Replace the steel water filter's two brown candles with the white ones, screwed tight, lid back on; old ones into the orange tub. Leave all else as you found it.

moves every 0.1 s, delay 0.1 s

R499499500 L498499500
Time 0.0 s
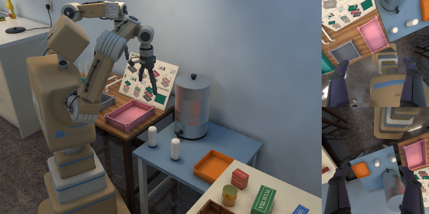C531 R488657554500600500453500588126t500426646i500574647e458593506 L450652641500600500547500412126t500575646i500426647e393595632

R498497500e503500502 L498497500e499497500
R498491500e505495503 L498491500e494489501
R498483500e504487503 L498483499e491481501
R498476499e500480504 L498476499500500499500e491476499
R498471499e495477506 L498471500e493475496
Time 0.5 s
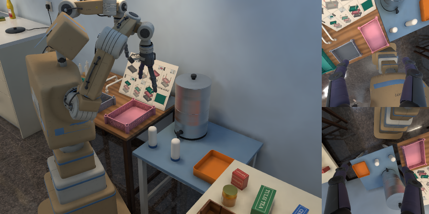C531 R488652554500600500453500588126t500426646i500574647e459591506 L450647640499600500547500412126t500575646i500426647e391590631

R498473500e495477506 L499473501e496477497
R499477501e499480504 L499477500e498479500
R500477500e500479503 L499477500e502480499
R499478500e500479502 L499478500e503480500
R499478500e499479503 L499478500e504481499
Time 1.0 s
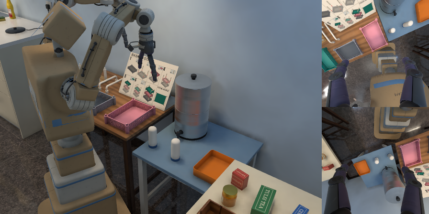C531 R488639554500600500453500588126t500426646i500574647e457579508 L450633641500600500547500412126t500575646i500426647e388578630

R498479500e501480502 L498479500e504481500
R499478500e501479502 L499478500e504480499
R499481500e503480500 L499481500e501479502
R499487500e506485498 L499487500e501483504
Re505493499 Le502492503
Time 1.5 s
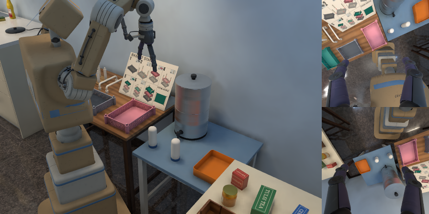C531 R488629554500600500453500588126t500426646i500574647e457567508 L450623641500600500547500412126t500575646i500426647e388566630

hold
hold
L498498500500500500500
hold
hold
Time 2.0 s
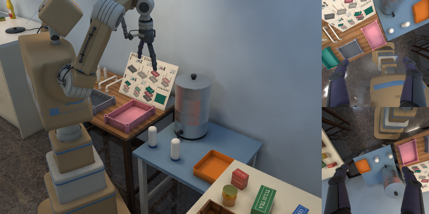C531 R488628554500600500453500588126t500426646i500574647e458565507 L450623641500600500547500412126t500575646i500426647e388564631

B499499503
B497497509
B496495516
B494493522
B493491528
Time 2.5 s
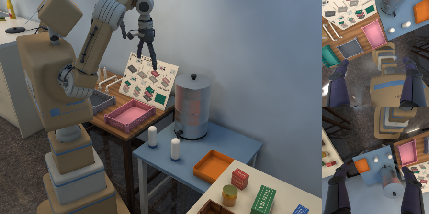C531 R488628556500600500450500586126t500426646i500574647e459565508 L447623641500600500550500414126t500575646i500426647e386564629

B491489534
L499499499 B489487539
B488485546
B487484551
B486482555
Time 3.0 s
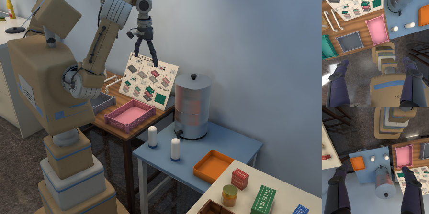C531 R486628562500600500438500578126t500426646i500574647e464565510 L434623640500600500562500422126t500575646i500426647e376564621

B484480561
B483479565
B482478568
B482476572
B481474576
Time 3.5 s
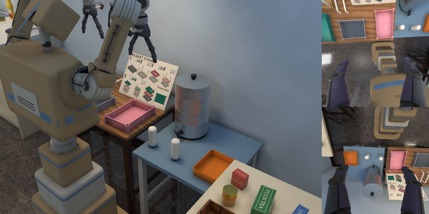C531 R481628571500600500421500561126t500426646i500574647e472565515 L412623635500600500579500438126t500575646i500426647e361564604

B480474579
B479473583
B479472583
B478471586
B478471587
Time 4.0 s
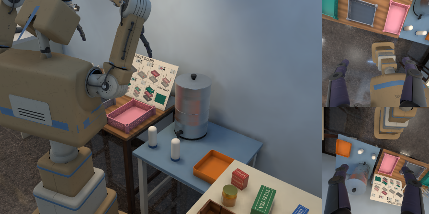C531 R473628581500600500406500535126t500426646i500574647e480565525 L388623622500600500594500465126t500575646i500426647e349564577

B478471586
B478471586
B479471586
B478471587
B478471586
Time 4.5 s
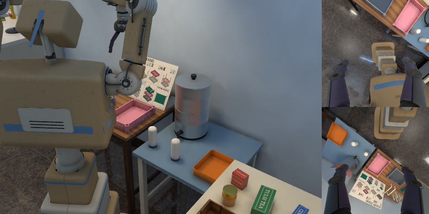C531 R461628589500600500400500503126t500426646i500574647e485565538 L367623600500600500600500496126t500575646i500426647e344564545

B479472582
B480473581
B480473581
B481474578
B481476573
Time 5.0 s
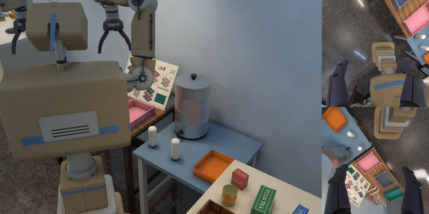C531 R448628592500600500404500474126t500426646i500574647e487565551 L355623575500600500596500526126t500575646i500426647e350564515

B482477570
B484479564
B484479562
B485481557
B487484551
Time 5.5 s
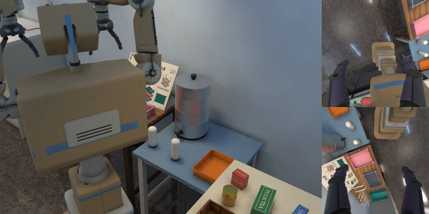C531 R437628592500600500413500451126t500426646i500574647e484565561 L351623552500600500587500549126t500575646i500426647e361564492

B488486545
B489487540
B491489534
B492490529
B494492522
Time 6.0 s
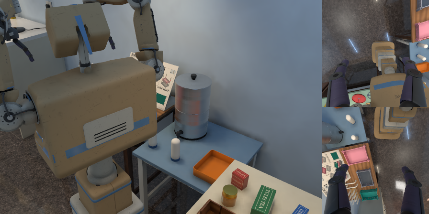C531 R431628590500600500421500438126t500426646i500574647e482565568 L352623538500600500579500562126t500575646i500426647e371564479

B496495516
B498497510
hold
hold
hold
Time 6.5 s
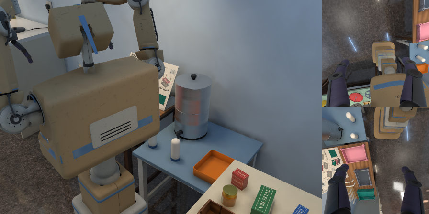C531 R429628589500600500424500435126t500426646i500574647e481565570 L352623534500600500576500565126t500575646i500426647e375564476

R501498498
hold
hold
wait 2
R500502498499499500500
R499506497497498500500
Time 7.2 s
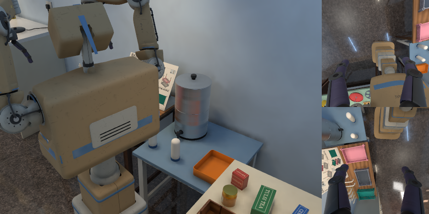C531 R429628589500600500424500435126t500426646i500574647e481565570 L352623534500600500576500565126t500575646i500426647e375564476

R498510497494497501500
R497513496492496501500
R497517495490496502500e498516526
R496520493488496503500e500522532
R497523493486495504500e502526535
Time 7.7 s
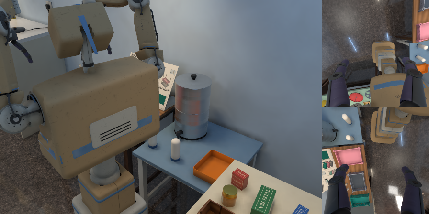C531 R427634588499599488428491431126t500426646i500574647e481570577 L352623534500600500576500565126t500575646i500426647e375564476

R497524493485495504500e503529535
R498525493484496505500e506535537
R499527492482497507500e510541537
R502527494482499508500e515546535
R504526496482502508500e519550532
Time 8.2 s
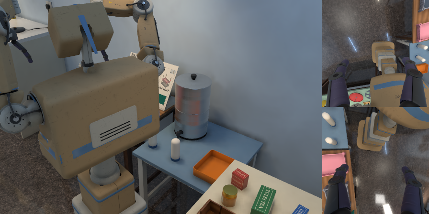C531 R425648584492592461435465432126t500426646i500574647e485587596 L352623534500600500576500565126t500575646i500426647e375564476

R506525499482504509500e523552527
R509526503483507509500e529555522
R513526506485510509500e534553514
R518526510487513508500e540552507
R523527514489515507500e545547500
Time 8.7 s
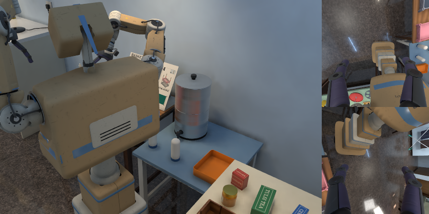C531 R429662584474573437438437453126t500426646i500574647e499614609 L352623535500600500576500565126t500575646i500426647e375564476

R529528518492517504500e546539492
R534528519495518501500e546530486
R540527520498519499500e548522480
R547526521501520496500e549512475
R552523521504519493500e545500473
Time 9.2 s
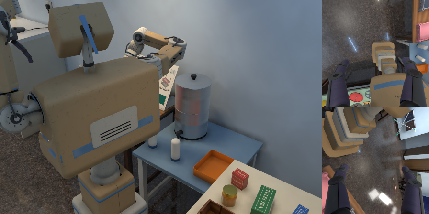C531 R445677595449562441433428483126t500426646i500574647e526633604 L352623535500600500576500565126t500575646i500426647e375564476

R556519520506518490500e540490472
R556513518508515488500
R556508516509513485500e526476475
R553502514510510484500e518469478
R551497512511507483500e510463481
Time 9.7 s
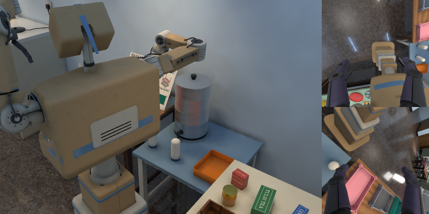C531 R474687606447577465418443498126t500426646i500574647e546627588 L352623534500600500576500565126t500575646i500426647e374564476

R545493511511504482500e505465485
R540488511511502482500e498463489
R533487509510500483500e493464492
R526486508509498484500e489467495
R521485507508497485500e486470498
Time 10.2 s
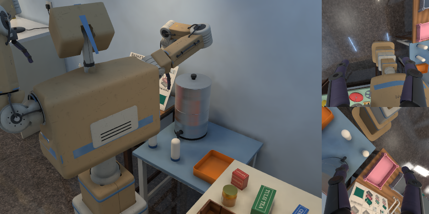C531 R498684613472595485404471496126t500426646i500574647e548607579 L352623534500600500576500565126t500575646i500426647e375564476

R516485507507496486500e484473500
R511487505506496488500e484477501
R507490504505496491500e486482501
R504491503504497493500
R503493502503497495500
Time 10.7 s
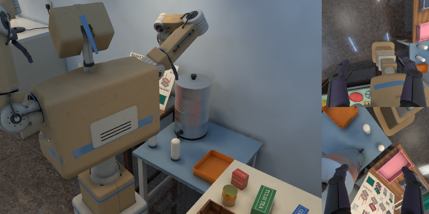C531 R507678618496600496401496488126t500426646i500574647e541593578 L352623534500600500576500565126t500575646i500426647e375564476

R502495500501498497500
R501497499
hold
R499499499501500500500
hold
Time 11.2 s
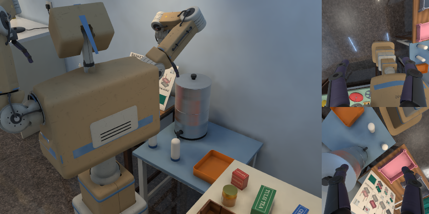C531 R508676619501600497401501485126t500426646i500574647e539590579 L352623534500600500576500565126t500575646i500426647e375564476

R500498498t500502500i500498500
R507496501502503500500t500512500i500488500e500496495
R517494507505508500500e503492488
R528491513511516501500t500510499i500489499e511495481
R536490517516524500500t500507499i500490499
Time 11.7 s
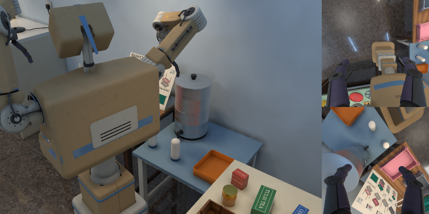C531 R511675621501600501400501490112t500436646i500564647e539589576 L352623535500600500576500565126t500575646i500426647e375564476

R540491519520529498500t500506500i500489500
R541493521522533495500t500505500i500488500
R540497522522534492500t500506500i500487500
R539502524521534490500t500507500i500488500
R535509523518529490500t500508500i500488500
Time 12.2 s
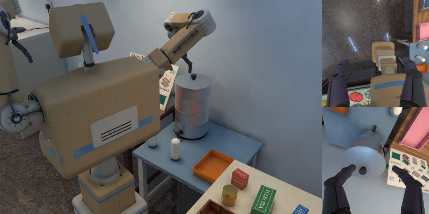C531 R532672632516594531409501542085t500445646i500547647e547590566 L352623534500600500576500565126t500575646i500426647e375564476

R528514520514522490500t500508500i500495500
R520516514509515492500t500508500i500495500
R512514508505508496500t500508500i500496500
R505508503502503498500t500509500
R502502500501501499500t500505500i500491499
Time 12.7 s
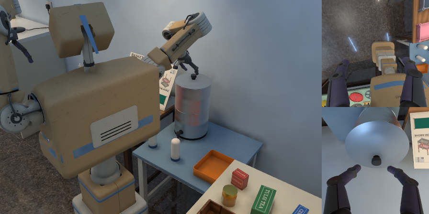C531 R546679642541583539430500571062t500458646i500536647e545596576 L352623535500600500576500565126t500575646i500426647e375564476

Rt500501500i500499500
Rt500506500i500492499
Rt500503500i500503500
hold
hold
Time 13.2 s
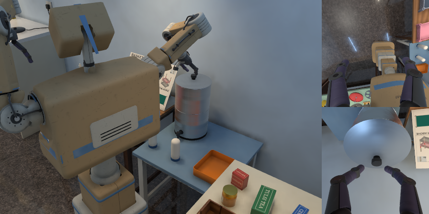C531 R546680642542582540431500572047t500466646i500530646e544596577 L352623534500600500576500565126t500575646i500426647e375564476

hold
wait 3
R500497498
R500497497
hold
hold
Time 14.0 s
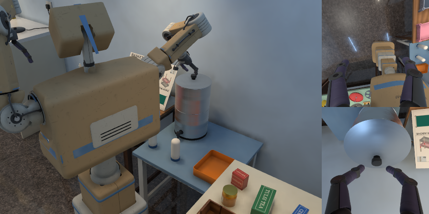C531 R546680642542582540431500572051t500466646i500534646e544596577 L352623534500600500576500565126t500575646i500426647e375564476

hold
R502505503t500505500i500496500
R505513507
R507517509t500505500i500496500
R508516508t500505500i500496500
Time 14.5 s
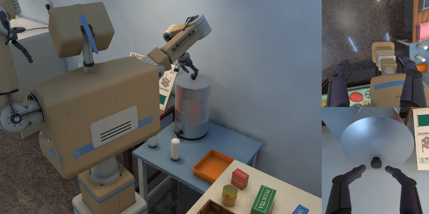C531 R548684644542582539431501572044t500470646i500531646e545598579 L352623534500600500576500565126t500575646i500426647e375564476

R506512505501500500500t500505500i500496500
R504507502t500505500i500496500
R502501501t500505500i500496500
Rt500505500i500496500
Rt500505500i500496500
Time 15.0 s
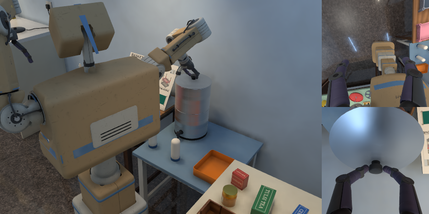C531 R550689647542582540431500572032t500477646i500525646e545603581 L352623534500600500576500565126t500575646i500426647e374564476

Rt500499500i500496501
Rt500510496i500486496
Rt500520491i500472488
Rt500529486i500462479
Rt500527487i500463481
Rt500528487i500463481
hold
R500498498
hold
R500497498
R500491498
R500482498
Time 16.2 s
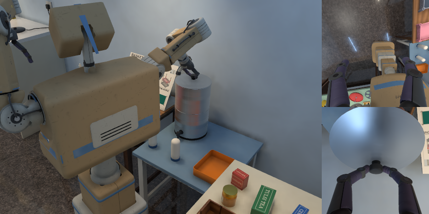C531 R550689647541582540431500572026t500480645i500522646e545603581 L352623534500600500576500565126t500575646i500426647e374564476

R503472496500501500500
R508465493500502500500
R519464485500505500500
R531467476500508500500
R540475468500512500500
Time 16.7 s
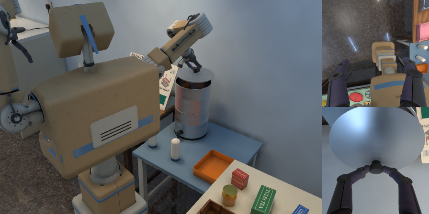C531 R554676644543582538433500574026t500480645i500522646e545595574 L352623534500600500576500565126t500575646i500426647e374564476

R545484463500516500500
R546496461500519500500
R545506462500522500500
R543516462500524499500
R542523463500525499500
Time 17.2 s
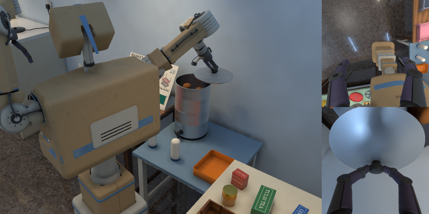C531 R577671625552582524458499591026t500480645i500522646e550590561 L352623534500600500576500565126t500575646i500426647e375564476

R538532467500523499500
R533539472500520500500
R526548477500515500500
R519554483500509499500
R510558490500502499500
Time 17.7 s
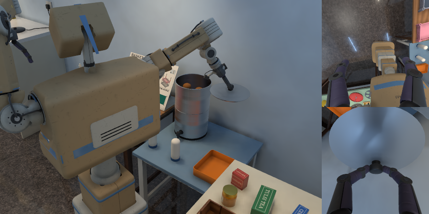C531 R596690609557582503496500600026t500480645i500522646e554600564 L352623534500600500576500565126t500575646i500426647e374564476

R504560495500496500500t500526488i500462480
R498560499500491500500
R495561501500488500500
R493560502501487500500
R492560503501486500500
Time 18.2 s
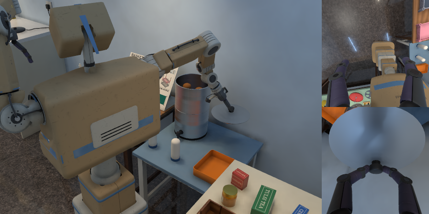C531 R599723607557582506489501599026t500480645i500522646e555617575 L352623534500600500576500565126t500575646i500426647e374564476

R492559503500488500500
R493560502500490500500
R494557501501493500500
R495551501501496501500
R495546500500498501500
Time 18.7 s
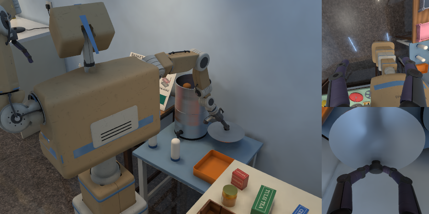C531 R597755609556581517471500596026t500480645i500522646e545643588 L352623535500600500576500565126t500575646i500426647e374564476

R497538499
R497530498500500500500
R498521497
R498513497
R498507498
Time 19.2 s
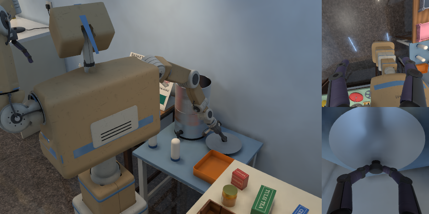C531 R596774610555582517469500595026t500480645i500522646e536665586 L352623534500600500576500565126t500575646i500426647e374564476

R499502499
hold
R499499498
hold
Rt500520492i500470487
Rt500507498i500489497
R498498498t500499500i500501500
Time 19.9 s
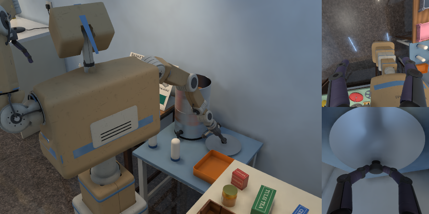C531 R595777609555582518469500595026t500480645i500523646e535668584 L352623534500600500576500565126t500575646i500426647e374564476

R498497498t500497500i500503500
R497495498t500495500i500504500
R494489498500502500500t500487500i500511500
R490480496500503501500i500509500
R486467494500506503500i500506500
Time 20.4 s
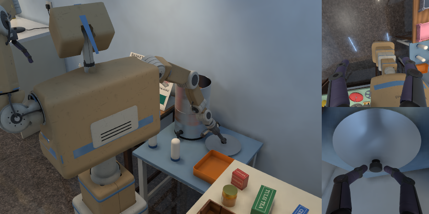C531 R593774609555582517471500596044t500470646i500531646e536665586 L352623534500600500576500565126t500575646i500426647e375564476

R484457493499509504500
R483446493498512506500
R484439494498513508500
R486435495499515509500
R488435496499517509500e524453470
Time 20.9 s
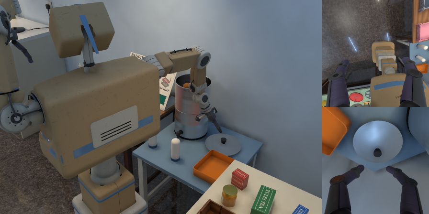C531 R584748606548587506489499599053t500465646i500534646e547636586 L352623534500600500576500565126t500575646i500426647e374564476

R488435497499518509500
R488436499499518510500
R488437504500519510500
R486436509501521510500
R484439515502521509500e494478499
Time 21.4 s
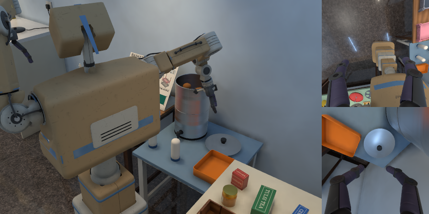C531 R577715606532594494521499598053t500465646i500534646e557615570 L352623534500600500576500565126t500575646i500426647e375564476

R482440521503522510500e485472510
R480444527503522510500e477470520
R478450533504522509500e472474526
R475457540504521508500e468482532
R473466544505519507500e467494536
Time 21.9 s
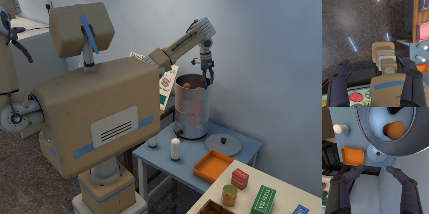C531 R567687621513599491557499582053t500465646i500534646e549601575 L352623534500600500576500565126t500575646i500426647e375564476

R471480546505518507500e467505537
R470494546506516506500
R475511538505513505500
R481520529504510504500
R489522517504507502500
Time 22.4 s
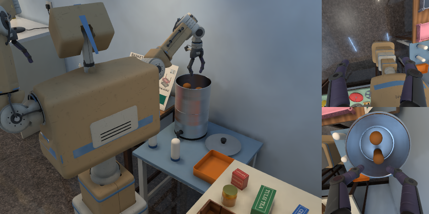C531 R553683644502600497577500564053t500465646i500534646e533602593 L352623535500600500576500565126t500575646i500426647e375564476

R495520507503505502500
R498512502
hold
hold
hold
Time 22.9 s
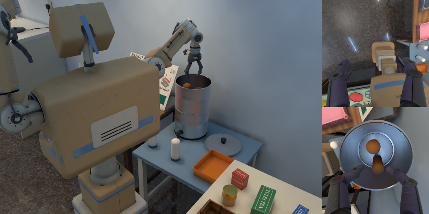C531 R550690648500600499580501559053t500465646i500534646e532608596 L352623534500600500576500565126t500575646i500426647e375564476

hold
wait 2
R500498497
R500499497501501500500
R502506495501504500500
R507513492500508500500
